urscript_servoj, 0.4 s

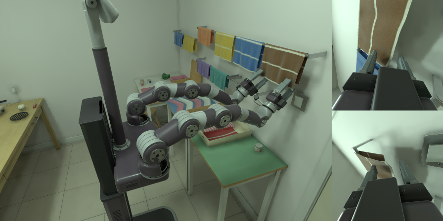R joints -7 69 12 38 0 -69 90, 791 -95 513, 76 9 65, 64 8 -76, 65. L joints -9 68 13 40 1 -70 -90, 786 80 508, 76 -11 64, 63 -10 -77, 58. Torso joints 782. Base. Camera -26 -772 927, 22 83 -50, 95 -29 -6
servoj([-0.1297, 1.2056, 0.2127, 0.6576, 0.0036, -1.2120, 1.5685]) # right
rq_move(79) # right
servoj([-0.1533, 1.1787, 0.2315, 0.6973, 0.0121, -1.2304, -1.5719]) # left
rq_move(96) # left
set_torso([0.782])
set_base([0.000, 0.000, 0.0000])

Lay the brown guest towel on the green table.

rq_move(92) # right
servoj([-0.1530, 1.1874, 0.2246, 0.6887, 0.0119, -1.2228, -1.5717]) # left
rq_move(105) # left
